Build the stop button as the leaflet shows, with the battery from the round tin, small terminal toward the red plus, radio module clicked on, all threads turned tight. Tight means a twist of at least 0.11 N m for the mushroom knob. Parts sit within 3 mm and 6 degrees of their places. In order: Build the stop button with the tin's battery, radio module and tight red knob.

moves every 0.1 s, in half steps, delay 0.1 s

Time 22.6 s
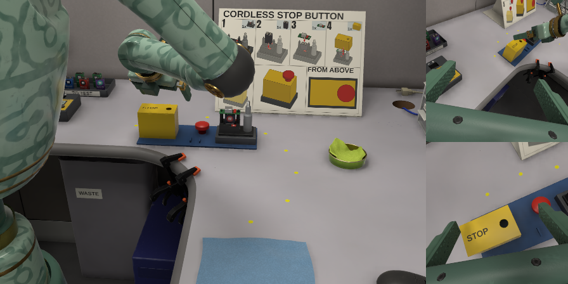C529 R472625538518574565595503470110e508574447 L383585523578548540548496412110e287574454

R475512502504474495500
R482508501503482497500
hold
hold
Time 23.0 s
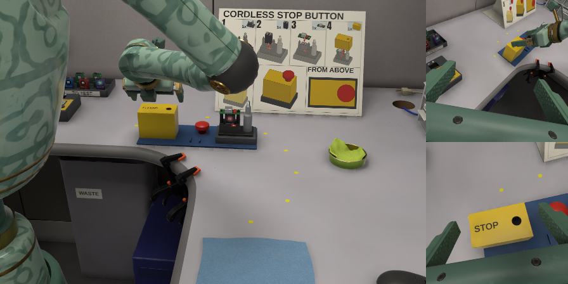C529 R467628539507571570600500490110e510573447 L383585523578548540548496412110e287574454

R500500500500500500500
hold
R498508499
R496526498
R498538499
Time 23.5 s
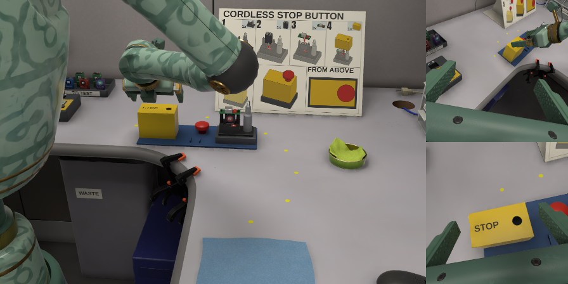C529 R467628539507571570600500490110e509573447 L383585523578548540548496412110e287574454

R500538500
R499536497
R499534497
R500526500
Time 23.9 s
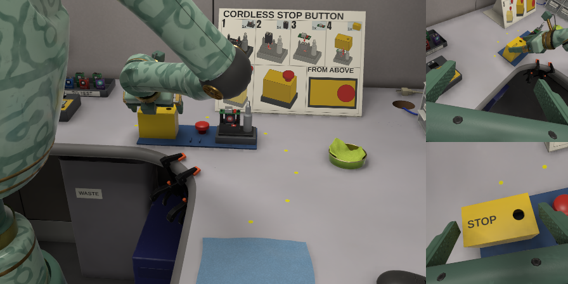C529 R466636539507571570600500490110e506575447 L383585523578548540548496412110e287574454

R500512500
hold
hold
hold
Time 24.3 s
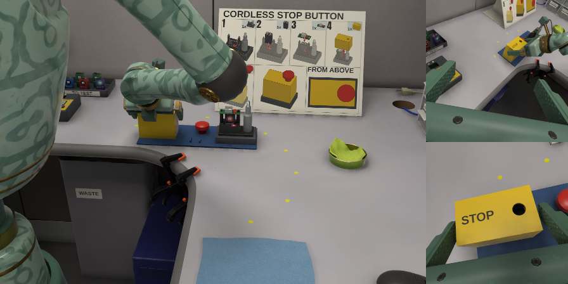C529 R466640539507571570600500490110e505576447 L383585523578548540548496412110e287574454

hold
R500498500
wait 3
R500498500500500500460
R500498500500500500460
R500498500500500500460
R500500500500500500490
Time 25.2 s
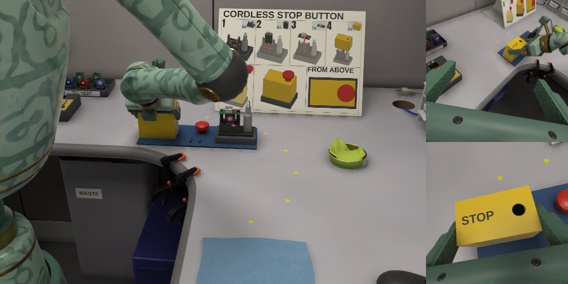C529 R466640539507571570600500490095e505576447 L383585523578548540548496412110e287574454

R500482500500500500490
R501454498500500500490
R510428498
R523412497
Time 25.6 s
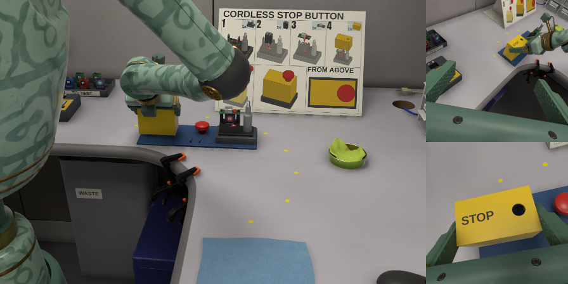C529 R466637539507571570600500490095e507575447 L383585523578548540548496412110e287574454

R534408498
R544408495
R553414493
R565420492
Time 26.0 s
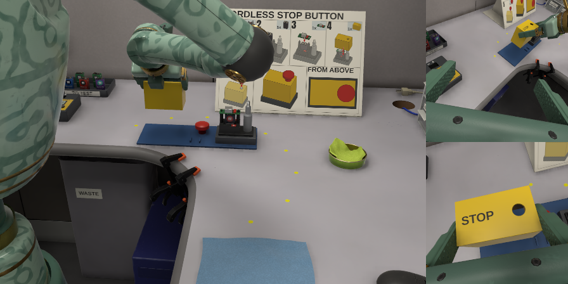C529 R473616538507571570600500490095e517565446 L383585523578548540548496412110e287574454

R577430490
R586444490
R593462489
R598482487
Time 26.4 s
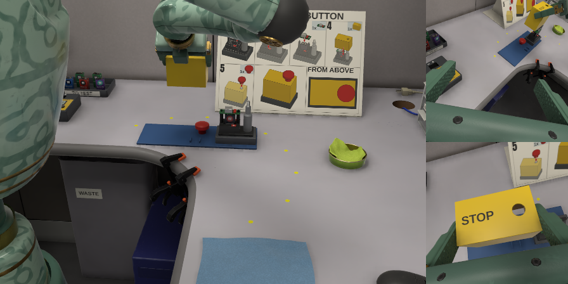C529 R489602535507571570600500490095e529547441 L383585523578548540548496412110e287574454

R598508487
R591534488503500499500
R577546489
R557546490
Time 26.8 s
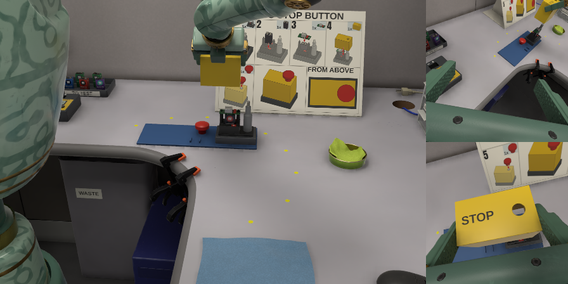C529 R509603533506570571600500491095e534533435 L383585523578548540548496412110e287574454

R534534493
R513516495
hold
R500498500
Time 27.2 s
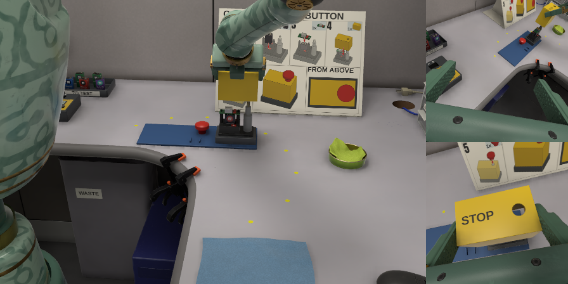C529 R517610531507570571600500491095e534533434 L383585523578548540548496412110e287574454

hold
R497514501
R493542501500502500500
R494564499
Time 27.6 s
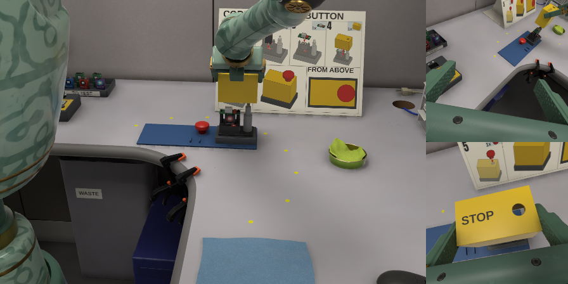C529 R517613531507570571600500490095e534534435 L383585523578548540548496412110e287574454

R496574498
R499574497e476562500
R502566496e476554500
R501546498e482536501
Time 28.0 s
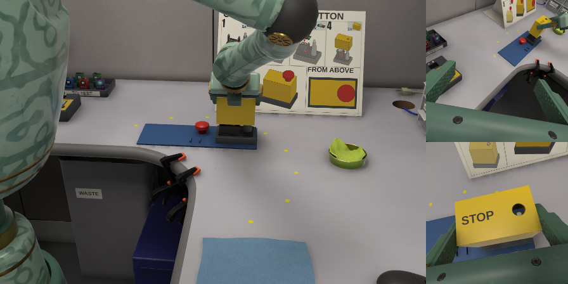C529 R517629531507570571599500490095e530547435 L383585523578548540548496412110e287574454

R499520497e491518500
Re498504499
hold
R500498500
R502504501497498501500
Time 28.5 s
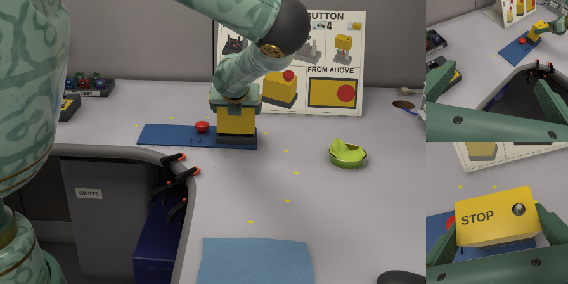C529 R517633531507570571599500490095e527552435 L383585523578548540548496412110e287574453

R501512503
R501512503
R499506502
R502504501
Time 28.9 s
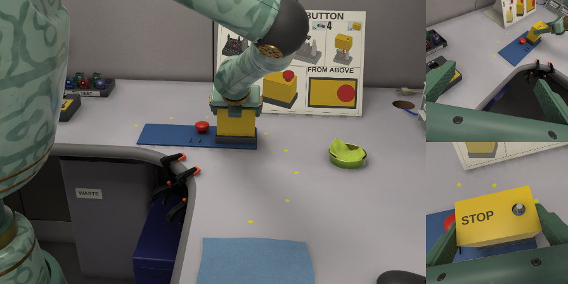C529 R517635532507571570600500490095e527552437 L383585523578548540548496412110e287574453

hold
R501504498
hold
R500504500
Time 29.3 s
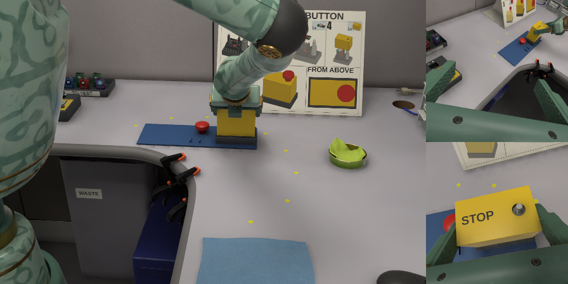C529 R517635531507571570600500491095e527553437 L383585523578548540548496412110e287574453

hold
R499504502
hold
R502506501
R500506500
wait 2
R500502500
R500500500
hold
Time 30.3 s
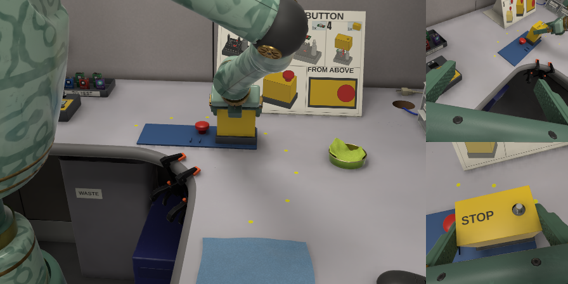C529 R517635532507571570600500491095e527553437 L383585523578548540548496412110e287574453

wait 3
R501502498
R501504498
R500504500
R499506502
hold
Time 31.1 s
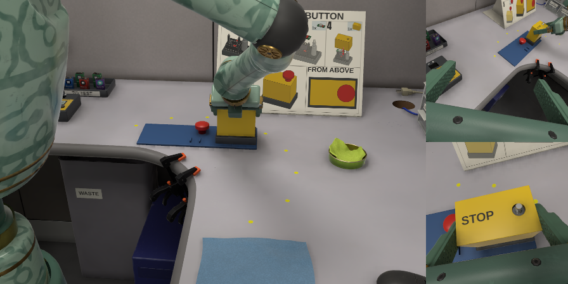C529 R517635531507571570600500491095e527553437 L383585523578548540548496412110e287574453

hold
R500502500
R500500500
hold
hold
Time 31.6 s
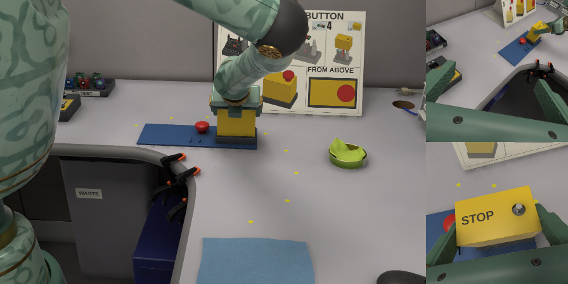C529 R517635532507571570600500490095e527552437 L383585523578548540548496412110e287574453

hold
R500502500
hold
R500504500
hold
R500506500
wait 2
R500502500
R500500500
hold
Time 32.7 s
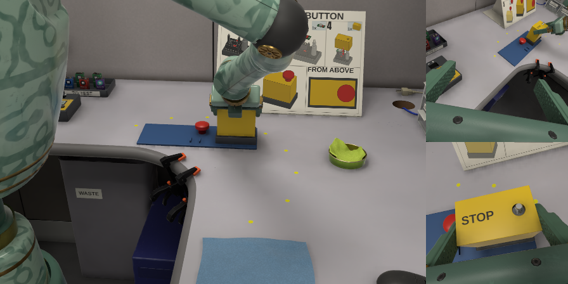C529 R517635532507571570600500491095e527553437 L383585523578548540548496412110e287574453

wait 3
R500502500
R500504500
hold
R500506500
hold
hold
R500494500
R500484500
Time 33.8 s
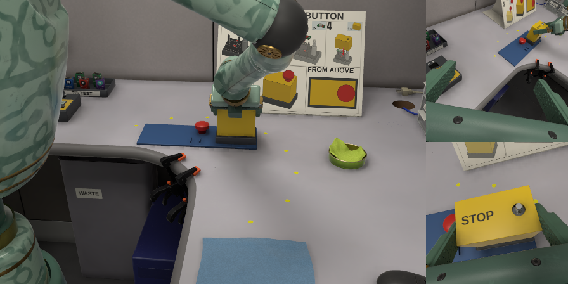C529 R517635532507571570600500491095e527553437 L383585523578548540548496412110e287574453

R499484502
hold
hold
hold
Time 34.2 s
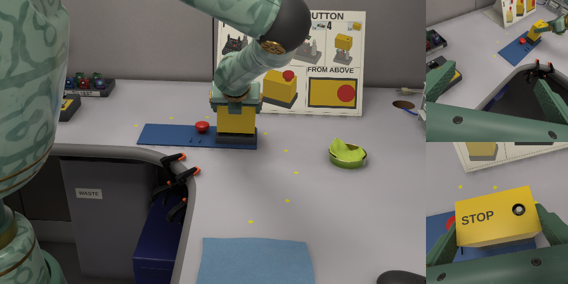C529 R517633532507571570600500490095e528551437 L383585523578548540548496412110e287574453

R501508498
R501516498501498498500
R501512498
R502504501
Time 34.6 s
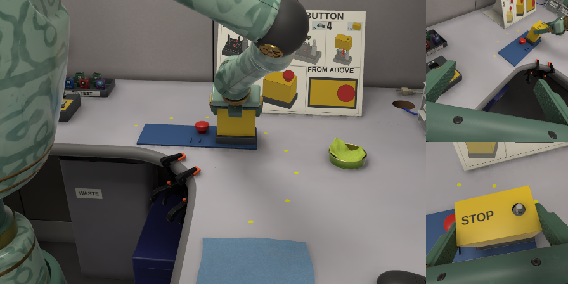C529 R517635531507571570600499491095e527552437 L383585523578548540548496412110e287574453

R502502501
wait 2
R500502500
hold
R499500502
hold
R501502503
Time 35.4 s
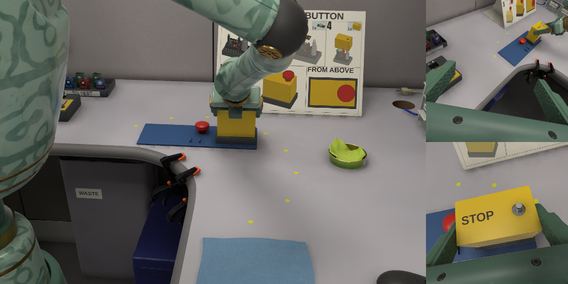C529 R517635531506571570600500491095e527553437 L383585523578548540548496412110e287574453

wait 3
R502502501501500498515
hold
hold
R497500501500500500500
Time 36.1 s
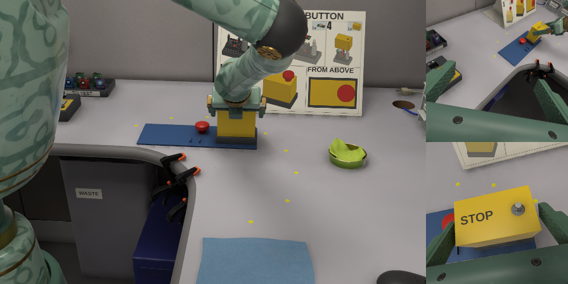C529 R517635531506571571600500491110e527553437 L383585523578548540548496412110e287574453

R498484495
R498460486
R492442479497504501500
R480436476495508502500
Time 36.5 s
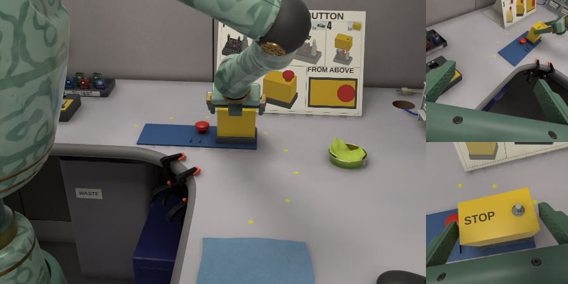C529 R517632530507571571600499491110e528550435 L383585523578548540548496412110e287574453

R461436478491514505460
R439442484485522509460e505488504
R432456496480526511477
R435476513477524512500
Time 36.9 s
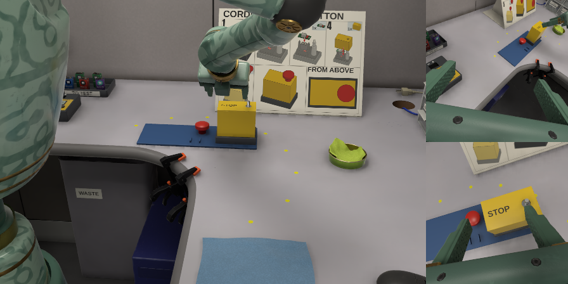C529 R509618526511575565598502480070e532542434 L383585523578548540548496412110e287574453

R440490530476522514500
R442502542475520517500
R445510545475520517500
R450516543474520515500
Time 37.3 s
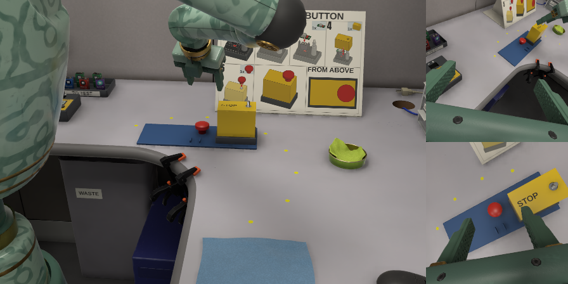C529 R496616531512587549593507463066e526553444 L383585523578548540548496412110e287574454

R457534538474520515500
R464558532476518515500
R481568522476518515500
R507564510475520513500
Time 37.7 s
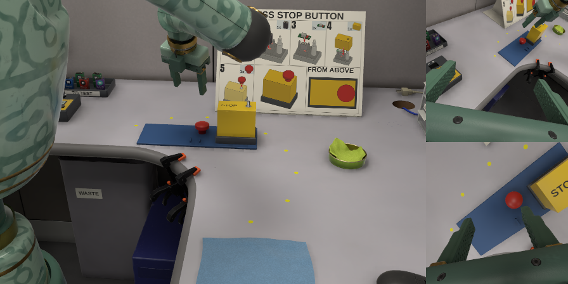C529 R487624540507595529585509448066e514563459 L383585523578548540548496412110e287574454

R527552499475522511500
R534540493477522507500
R535526491478520505500
R532518492480518504500
